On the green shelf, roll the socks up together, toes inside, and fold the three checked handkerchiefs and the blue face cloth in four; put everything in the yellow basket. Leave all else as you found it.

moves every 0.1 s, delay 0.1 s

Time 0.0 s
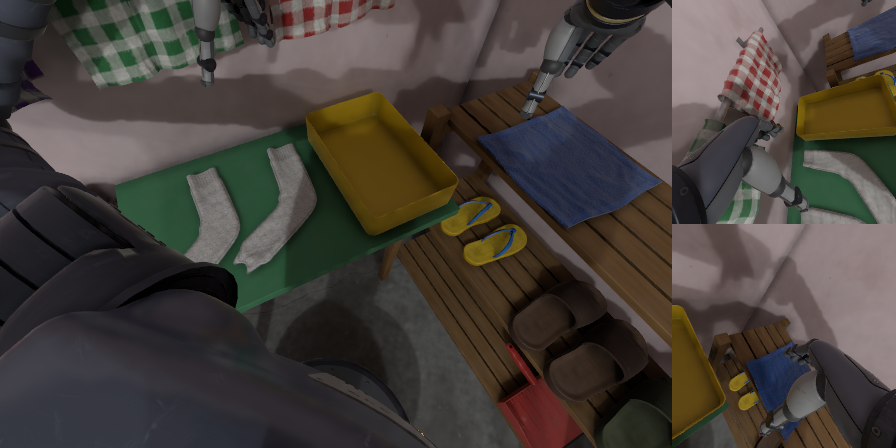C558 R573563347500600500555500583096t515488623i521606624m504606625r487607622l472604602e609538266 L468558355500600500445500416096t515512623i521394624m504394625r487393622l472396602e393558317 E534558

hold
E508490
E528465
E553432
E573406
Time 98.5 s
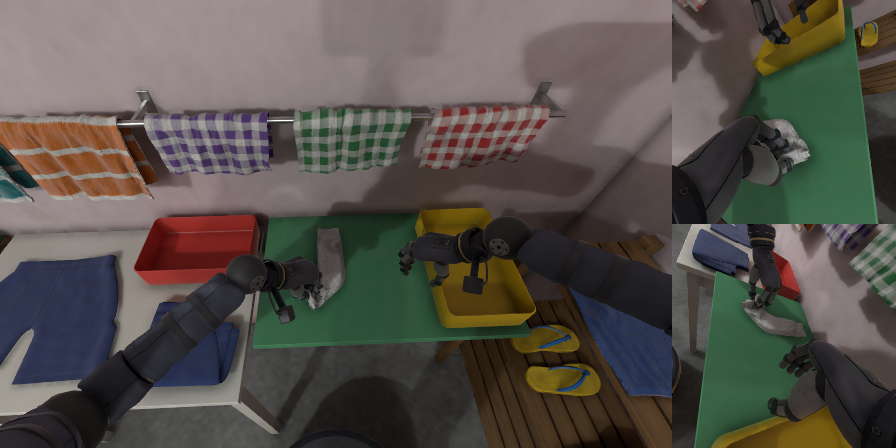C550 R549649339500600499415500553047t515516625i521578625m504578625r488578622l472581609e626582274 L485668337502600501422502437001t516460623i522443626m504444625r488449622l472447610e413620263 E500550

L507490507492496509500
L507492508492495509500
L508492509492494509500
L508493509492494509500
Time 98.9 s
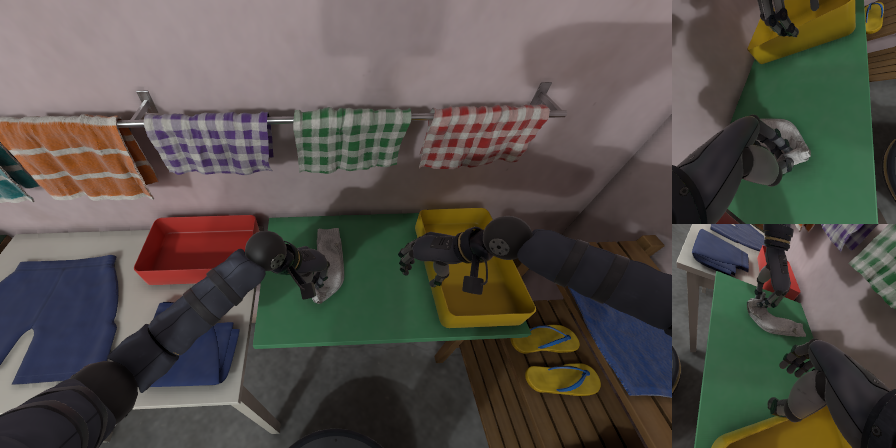C550 R549649339500600499415500553047t515516625i521578625m504578625r488578622l472581609e626582274 L488664339489599489427484433001t515460623i522444626m504444624r488449622l472447610e421619272 E500550

L507494507493495507500
L505496505496497505500
L502498502498499503500
L500499500
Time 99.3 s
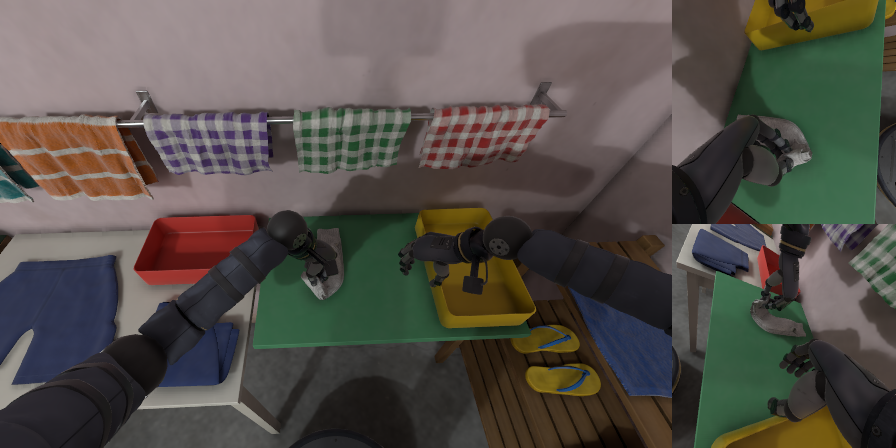C550 R549649339500600499415500553047t515516625i521578625m504578625r488578622l472581609e626582273 L490661342479595478435470430001t515460623i522444626m504444624r488449622l472447610e429617280 E500550

hold
hold
L501499502499498501500
L503498504497497503500
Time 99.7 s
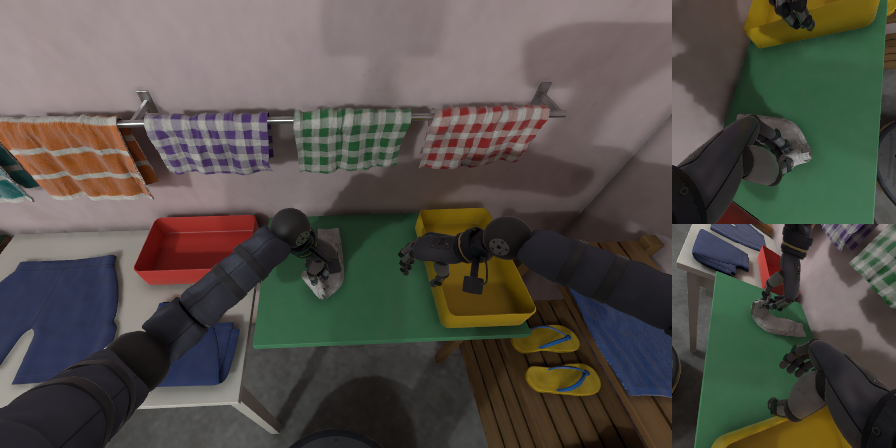C550 R549649339500600499415500553047t515516625i521578625m504578625r488578622l472581609e626582274 L490661342478595477435468430001t515460623i522444626m504444624r488449622l472447610e429616281 E500550

L505498507495496505500
L505499509493494506500
L505500509493494505500
L505502509494495505500
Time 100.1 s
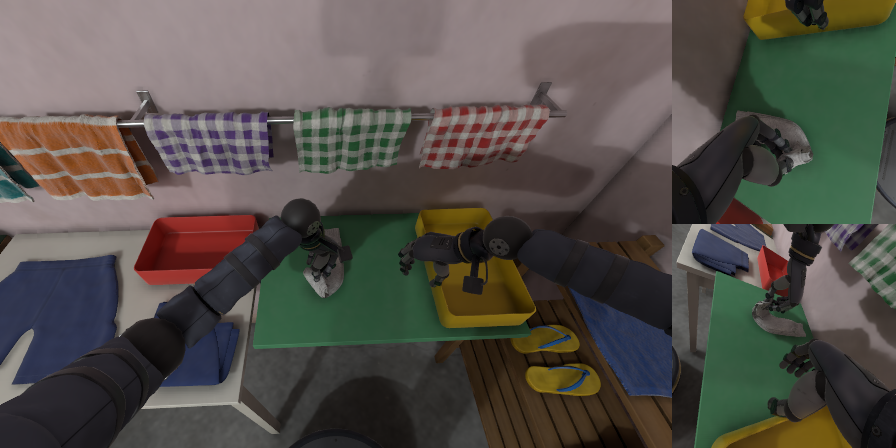C550 R549649339500600499415500553047t515516625i521578625m504578625r488578622l472581609e626582274 L492660345474591468443459429001t515460623i522444626m504444624r488449622l472447610e435614286 E500550

L504503509494495505500
L504504509494495505500
L505505509493495504500
L505506509494496504500
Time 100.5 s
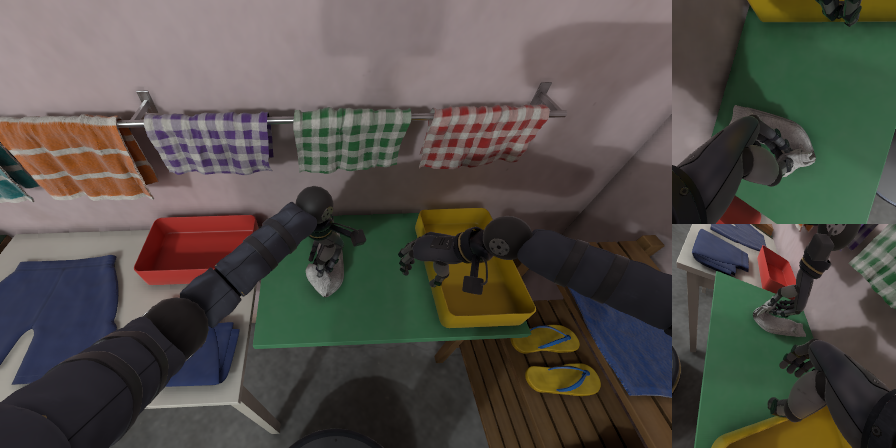C550 R549649339500600499415500553047t515516625i521578625m504578625r488578622l472581609e626582274 L494661348471585457452448430001t515460623i522444626m504444624r488449622l472447610e444609292 E500550

L504506509494496504500
L504506508495495504500
L504506508496495503500e516484512
L503507507497495502500e514484512
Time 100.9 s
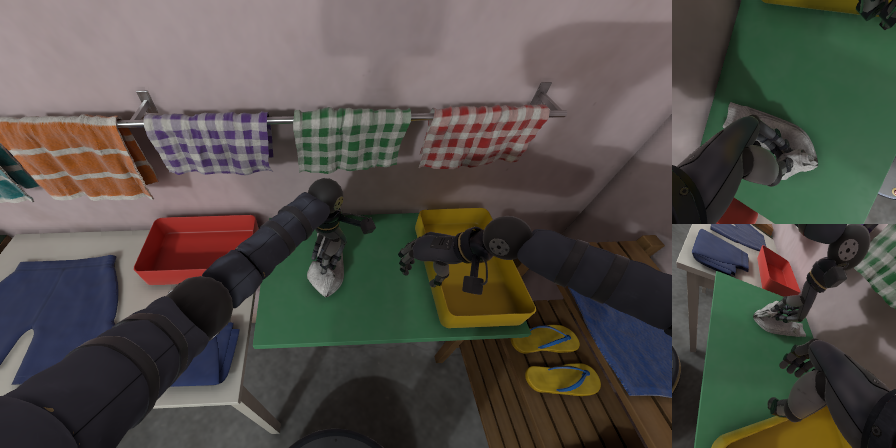C550 R549649339500600499415500553047t515516625i521578625m504578625r488578622l472581609e626582273 L496664352469579446460438432001t515460623i522444626m504444624r488449622l472447610e453603298 E500550

L502507507497495502500e516483510
L502507506497496502500e519482509
L502506505498497501500e518485508
L502504504499497501500e515487505
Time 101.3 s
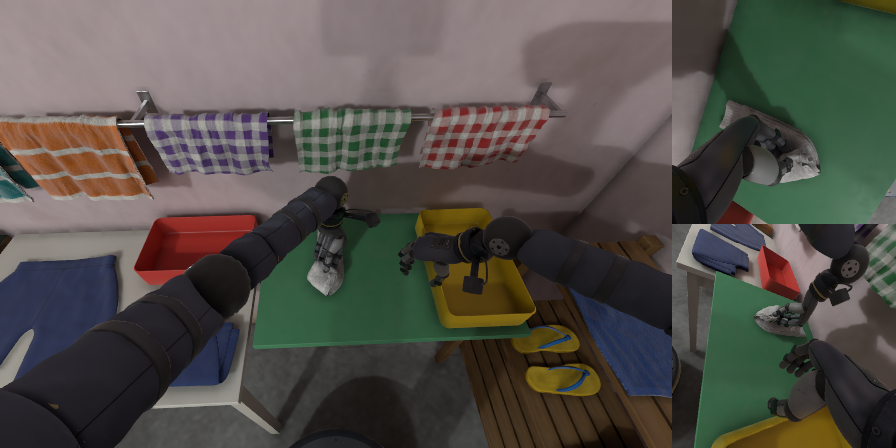C550 R549649339500600499415500553047t515516625i521578625m504578625r488578622l472581609e626582274 L497667354471574440467433433001t515460623i522444626m504444624r488449622l472447610e461595303 E500550

L501502502e508493503
Le502499502
hold
hold
